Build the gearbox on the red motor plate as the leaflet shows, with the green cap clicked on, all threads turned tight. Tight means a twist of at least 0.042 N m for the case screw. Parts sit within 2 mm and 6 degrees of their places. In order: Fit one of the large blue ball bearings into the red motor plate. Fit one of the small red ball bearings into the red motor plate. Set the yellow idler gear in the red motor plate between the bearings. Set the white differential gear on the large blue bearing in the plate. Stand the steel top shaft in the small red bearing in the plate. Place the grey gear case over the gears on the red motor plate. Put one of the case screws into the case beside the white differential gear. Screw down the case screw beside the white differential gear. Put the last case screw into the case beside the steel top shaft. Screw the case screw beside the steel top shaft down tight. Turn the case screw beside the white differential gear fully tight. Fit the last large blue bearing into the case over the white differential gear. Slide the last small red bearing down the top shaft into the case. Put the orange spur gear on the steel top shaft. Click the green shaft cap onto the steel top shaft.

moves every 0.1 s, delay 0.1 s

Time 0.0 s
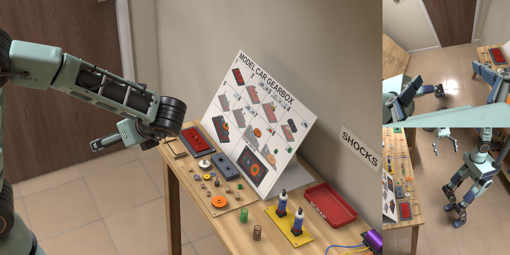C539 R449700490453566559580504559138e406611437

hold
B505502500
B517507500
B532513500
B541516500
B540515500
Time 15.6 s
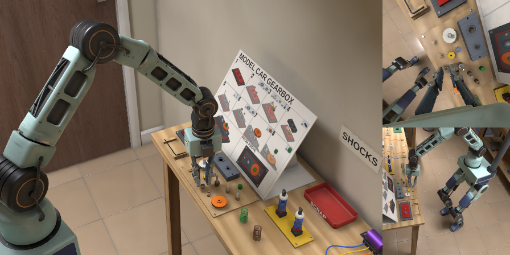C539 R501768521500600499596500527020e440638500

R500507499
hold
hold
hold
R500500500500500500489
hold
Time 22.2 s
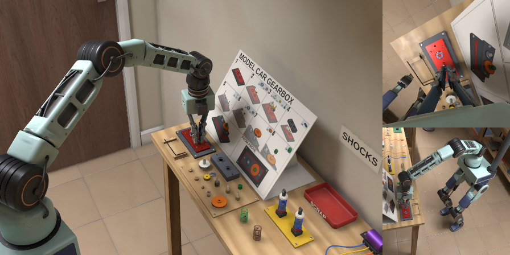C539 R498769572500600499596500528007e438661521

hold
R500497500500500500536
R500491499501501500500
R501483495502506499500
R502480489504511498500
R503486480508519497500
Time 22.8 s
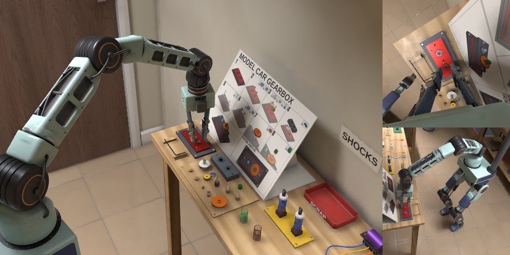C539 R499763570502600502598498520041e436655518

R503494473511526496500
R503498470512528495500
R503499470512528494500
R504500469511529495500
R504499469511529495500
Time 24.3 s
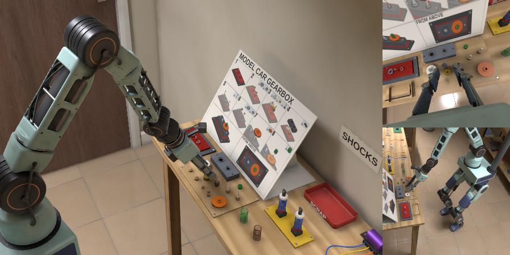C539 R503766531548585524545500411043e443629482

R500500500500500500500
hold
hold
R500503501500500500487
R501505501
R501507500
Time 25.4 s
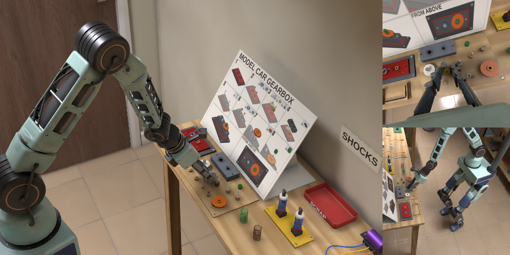C539 R504771531548585524545500411030e447632482

hold
hold
R500500500500500500484
hold
hold
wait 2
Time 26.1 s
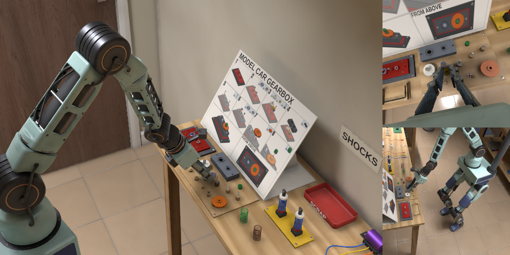C539 R504771531548585524545500411019e447632482

hold
R500498500500500500493
R500496500500500500504
R499489502500499500500
R499477506500497500500
R497474515500493500500
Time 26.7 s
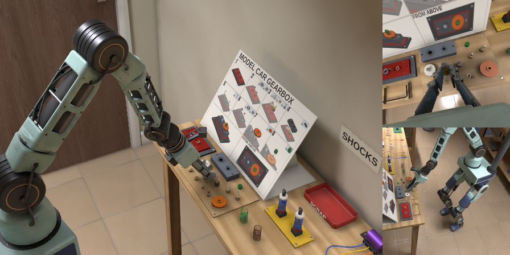C539 R503768531547585524546500411019e443629482

R495482529500487500500
R494492539500483500500
R494496542500482500500
R493496542500481500500
R493495542500481500500
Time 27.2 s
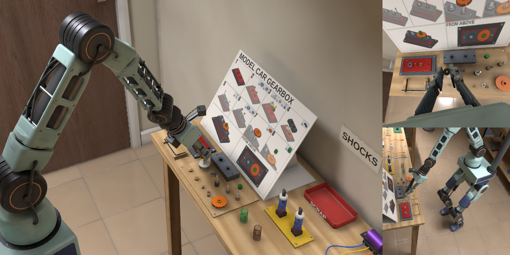C539 R501760549539585536568500427019e439629487

R493495542501481500500
R493496541501482500500
R494499538501483500500
R495505534501485500500
R496510523501490500500
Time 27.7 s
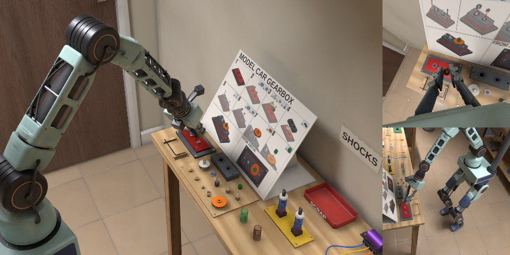C539 R496760572523585547590500456019e443635493

R498513511501495500500
R500510502
R500504500
hold
hold
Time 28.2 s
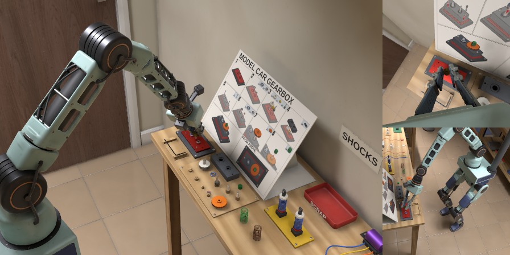C539 R496764575521584549592500460019e447638493

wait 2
R500501500
R500503500
R500505500
R500506500
R500505500
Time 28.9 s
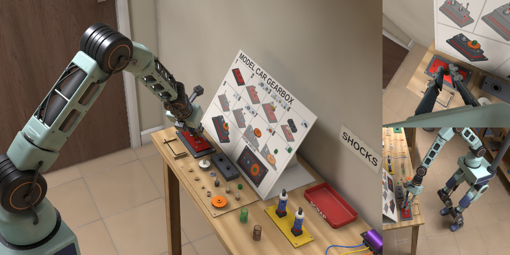C539 R496765575521585549592500460019e448639493

R500505501
R500505500
R500505500
R500504500
hold
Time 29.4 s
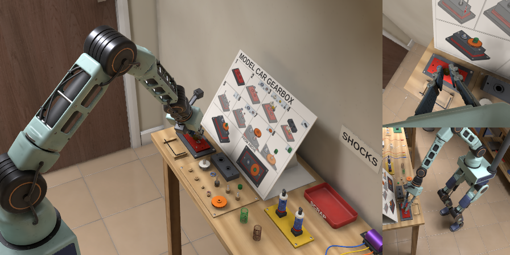C539 R496768575521584549592500460019e450641493

hold
R500500500499500500515
hold
R500499501
R500498500
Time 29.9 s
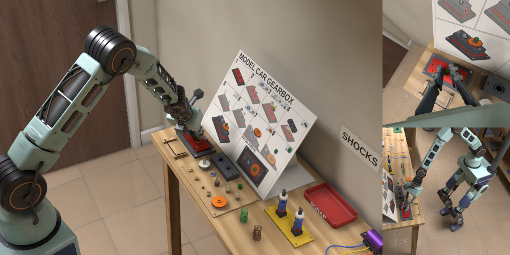C539 R496768575521585548592500460019e449641494

R500492500
R500486499
R502481490500504500500
R504481480500508500500
R506487468501513500500
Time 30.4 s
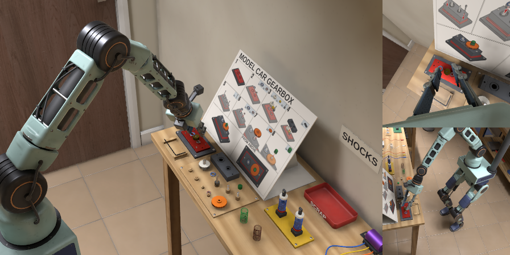C539 R496761572523585548590500456034e443635492

R507494460501516500500
R508498456500517500500
R508499456500517500500
R507500461500515500500
R506502468500512500500e496494493
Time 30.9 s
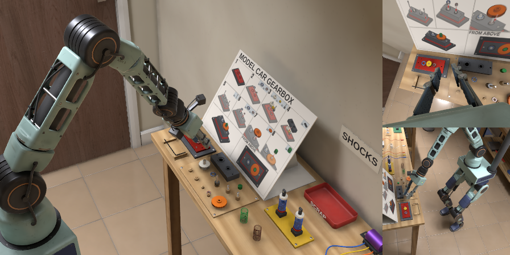C539 R500758551537584540573501432034e442628480

R504506481499508500500e499499499
R502509492499504500500e505503500
hold
R499503500
hold
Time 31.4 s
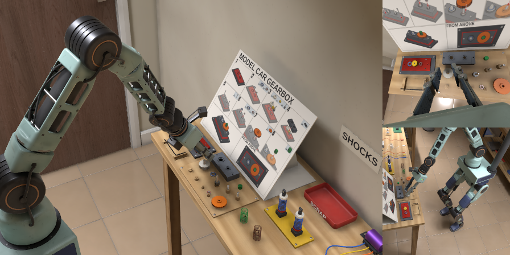C539 R502761544541584536566500425034e443628480

hold
hold
R500504500500500500486
R500508500
R500511500
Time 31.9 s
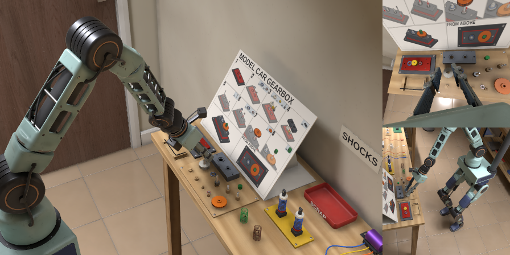C539 R502763544541584536566500425024e445629480

R500512500
R500511500
R500507500
R500504499
R500501500
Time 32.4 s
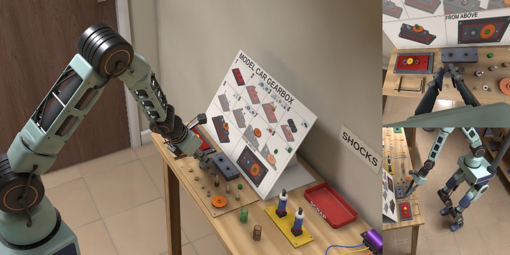C539 R502767543541584536566500425020e450633479

hold
hold
R500500500500500500480
hold
hold
hold
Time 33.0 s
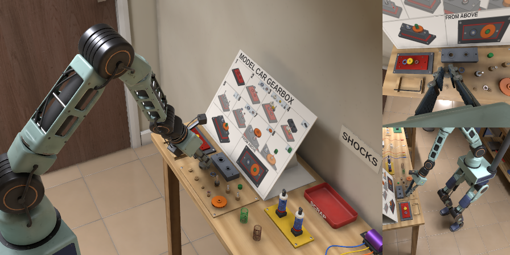C539 R502767544541584536566500425010e450633479

hold
hold
hold
R500498500
R500494500
R499486504500499500500
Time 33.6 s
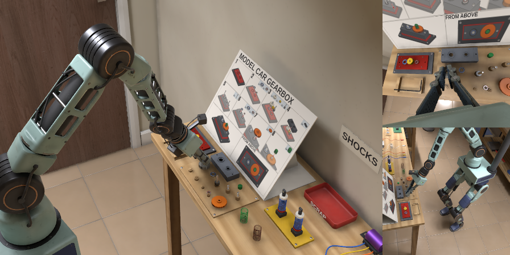C539 R502767544541584536566500425009e449632479

R497481511500498500500
R493485526500496500500
R490492540500494500500
R489497546500493499500
R489497545500493499500
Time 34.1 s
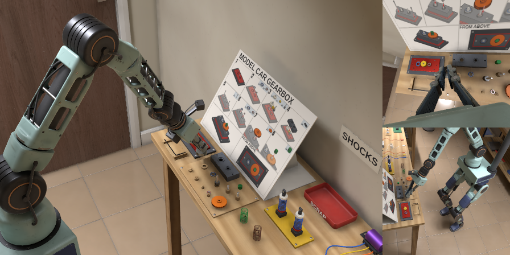C539 R499760557538584539571500430009e438630491

R489497544500493500500
R489497544500493500500
R491500537500494499500
R493503528500496499500
R496507516501498500500
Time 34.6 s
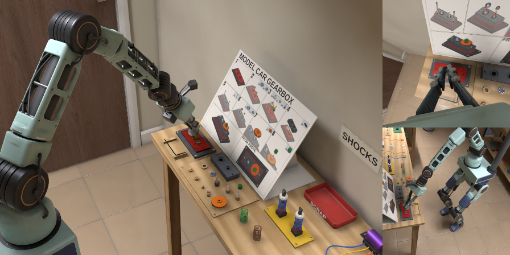C539 R493760578533584542579499439009e427636507

R499508506
R501504501
hold
hold
hold
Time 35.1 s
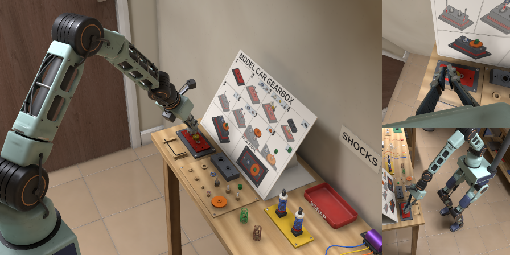C539 R493762581533584543580500440009e429638507

hold
R500502500500499500500
R500504500
R500505500
R499506500
R500506500
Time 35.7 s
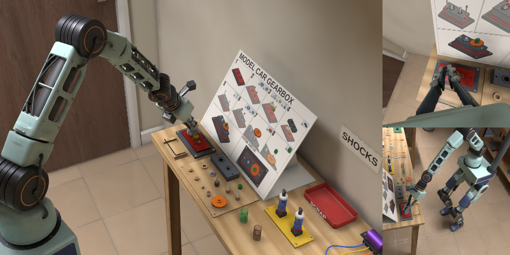C539 R492764581533584544580500440009e432639507

R500505500
R499504500
R500502500
hold
hold
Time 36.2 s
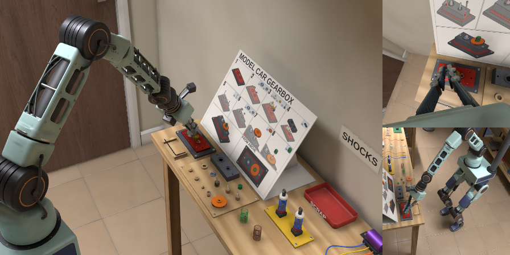C539 R493765581533584544580500440009e433639507

R499501500500500500523
R499500500
hold
R501497500
R501489500
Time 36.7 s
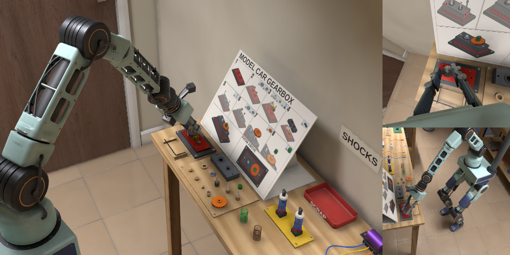C539 R492765581533584544580500440032e433639507

R500480499
R502473491499502500500
R506472481499504500500e480483492
R511481467500506500500e495482481
R516494453500509500500e508484475
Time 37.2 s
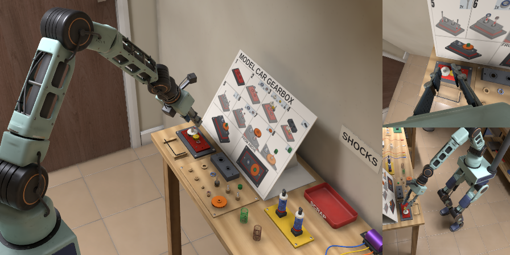C539 R495753573535584542577500436032e425631502

R516500448500510501500
R516500448499509501500
R516501448499509500500
R517501447499510500500
R517501446500510500500
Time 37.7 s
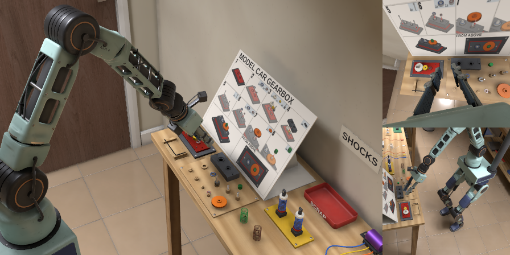C539 R504753545541584534564500423032e432624486

R515502448500509501500
R514505454499508501500
R511510464499506500500
R507514478500504500500
R503513490e514507492
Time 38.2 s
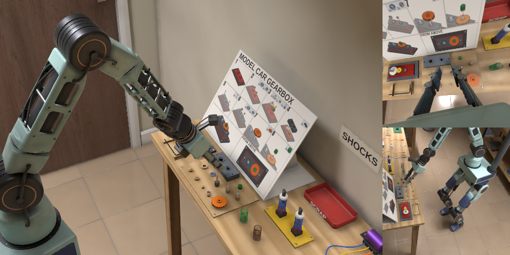C539 R511756523545585529554500416032e443624469

R500508499e505504501
Re501502502
hold
hold
hold
R500505500500500500486
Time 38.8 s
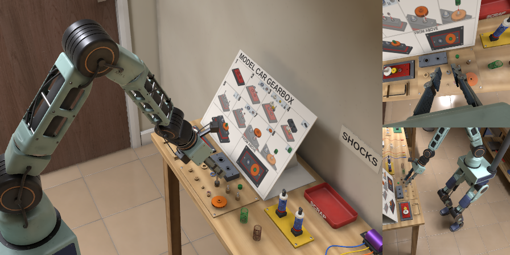C539 R511758523545585529554500416032e444625469

R500510500
R501514500
R500515500
R500513500
R500509500
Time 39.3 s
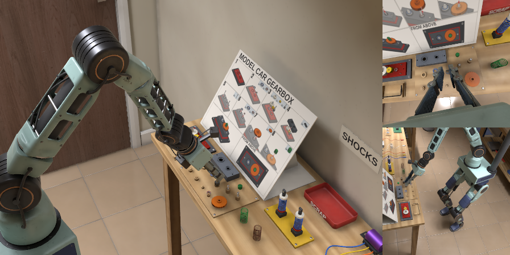C539 R511764523545585529553500415018e451630468

hold
R500501500
hold
hold
R500500500500500500482
hold
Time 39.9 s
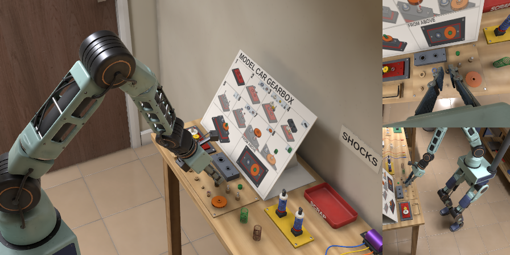C539 R511766523545585529554500416018e452631467

hold
hold
hold
hold
R500499500
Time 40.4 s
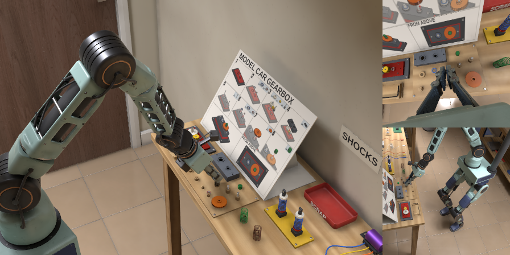C539 R511766523545585529554500416005e452631467

R500496500
R499489502
R498481505
R495480516499497500500
R492486533499494500500
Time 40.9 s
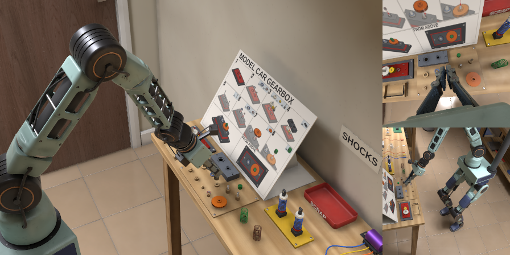C539 R509758528544585530556500417005e445626471

R488493544500492500500
R487497548500492499500
R487497547500492499500
R487497547500491500500
R487497547501491500500
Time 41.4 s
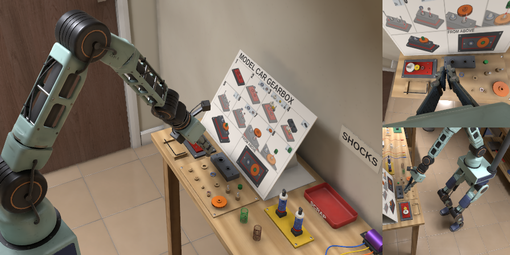C539 R503757551540585535567499426005e435628490

R487498546501492500500
R488501541500493500500
R491504533500494500500
R494508523500496499500
R498510510500498500500
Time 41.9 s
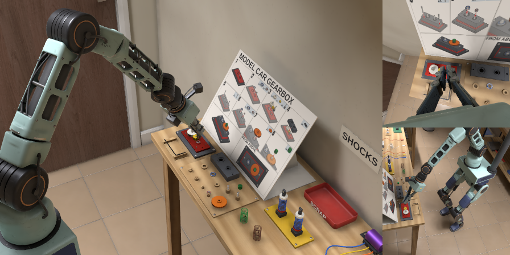C539 R497759570535585540576499435005e428634503

R499507503501499500500
hold
hold
hold
hold
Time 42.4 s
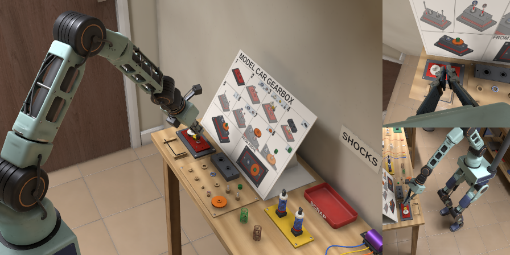C539 R497760571535584541576500435005e431634502

hold
R500501500
R500503500
R500505500
R501505500
R501504500
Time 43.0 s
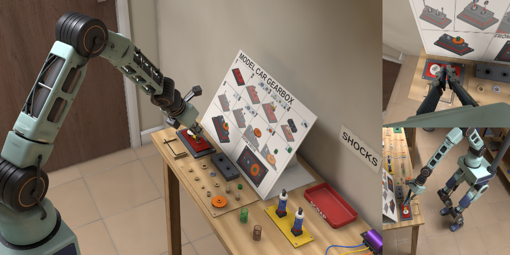C539 R497762571535584541576500435005e433635502

R500504500
R500504499
R500505499
hold
hold
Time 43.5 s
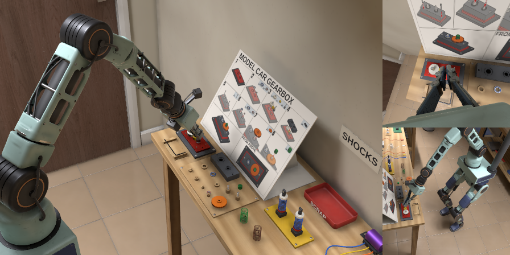C539 R497764571535584541576500435005e436636501

R500501500
hold
hold
R500500500500500500540
R500499500500500500540
R500499501500500500540
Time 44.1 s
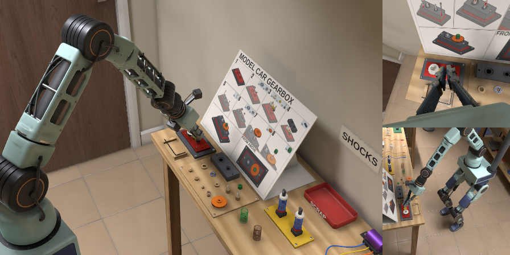C539 R497764571535584541576500435014e436636501

R500497501500500500540
R500488500500500500540
R501477498500501500540
R506476491500504500540
R513484482500507500540
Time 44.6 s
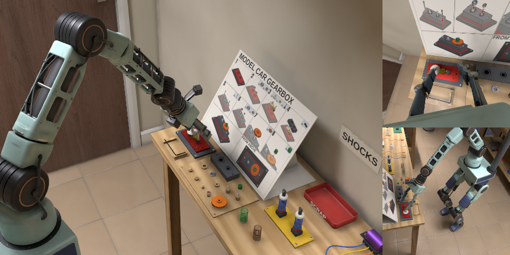C539 R498757570535584541576500434083e428633502

R521497471500511500540
R525507464500515499500
R527512462500516499500
R527513461500515499500
R525512464500514499500
